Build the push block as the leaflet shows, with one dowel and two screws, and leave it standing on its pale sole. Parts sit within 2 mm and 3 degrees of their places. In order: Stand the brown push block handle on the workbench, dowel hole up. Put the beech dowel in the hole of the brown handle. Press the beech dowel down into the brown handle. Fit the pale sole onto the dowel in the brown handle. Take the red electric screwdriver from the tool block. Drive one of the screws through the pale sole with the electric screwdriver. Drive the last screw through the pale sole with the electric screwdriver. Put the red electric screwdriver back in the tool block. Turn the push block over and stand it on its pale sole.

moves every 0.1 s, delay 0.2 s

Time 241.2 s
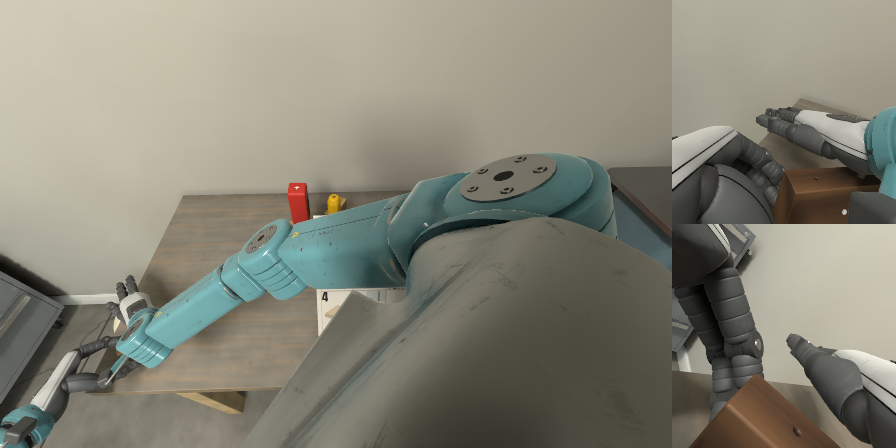C549 R385655311475595517436470571030t556604574i527645595m505653602e475583305 L390646289565557550561500421035t515478624i521428626m504428625e411593192 E445549

hold
R502508502 L495500499
R501496503 L493499497
R499482504 L492497496
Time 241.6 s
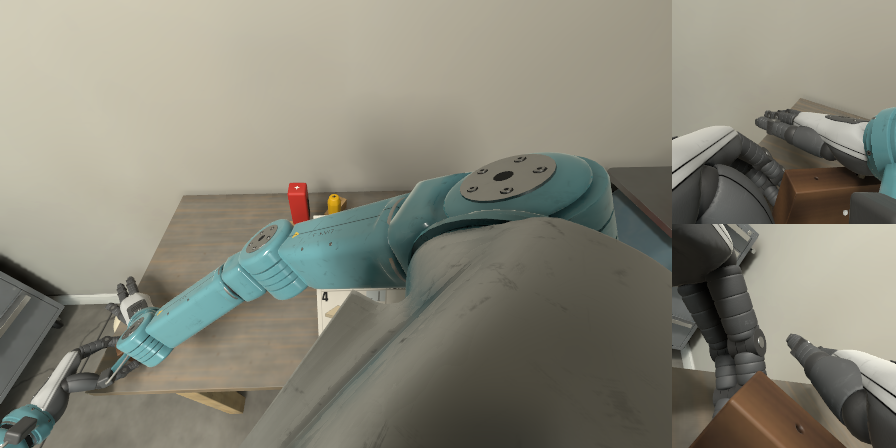C549 R385655311475596516436471571030t556604574i527645595m505653602e475583305 L390646289565557550561500421035t515478624i521428626m504428625e411593192 E445549

R498469504504502504500 L493496494
R498463504498502495500 L492496493
R496463504492501486500 L491497494
R495463503489501482500 L492497494
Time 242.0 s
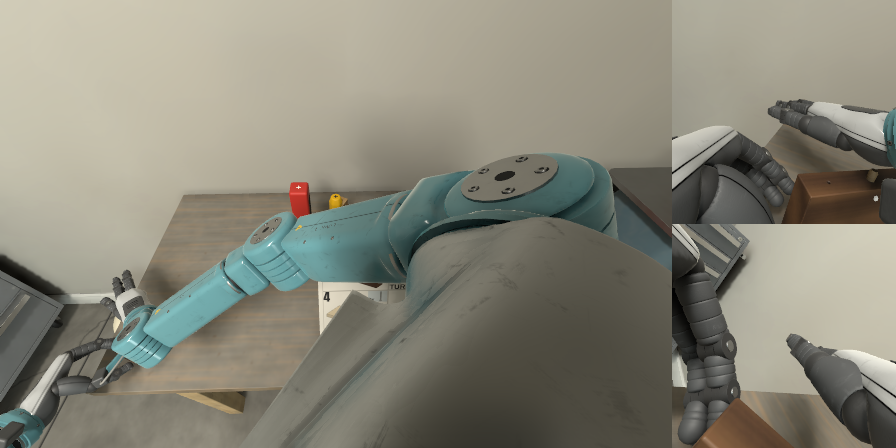C549 R386648312473594521438467571030t556604574i527645595m505653602e477581309 L387644287565557550561500421035t515478624i521428626m504428625e411592191 E445549

R497466501488501481500 L493497494
R498473500490501484500 L495498495
R498481500492500488500 L495499497
R499490501
